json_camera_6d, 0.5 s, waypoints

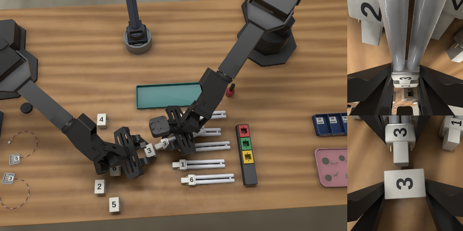R -80 115 879, 53 11 84, 36 87 -33, 39. L -25 86 867, -49 50 71, 32 86 -39, 32. Camera 882, 0 -34 -94
{"right": {"position": [-0.080, 0.115, 0.879], "rotation": [0.772, -0.477, -0.420, 0.356, 0.872, -0.335], "gripper": 0.039}, "left": {"position": [-0.025, 0.086, 0.867], "rotation": [0.810, -0.042, 0.585, 0.323, 0.864, -0.386], "gripper": 0.032}}

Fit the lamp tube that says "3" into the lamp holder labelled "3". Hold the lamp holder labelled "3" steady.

{"right": {"position": [-0.080, 0.116, 0.879], "rotation": [0.772, -0.477, -0.420, 0.357, 0.872, -0.335], "gripper": 0.029}, "left": {"position": [-0.030, 0.091, 0.871], "rotation": [0.786, 0.034, 0.617, 0.273, 0.877, -0.396], "gripper": 0.022}}
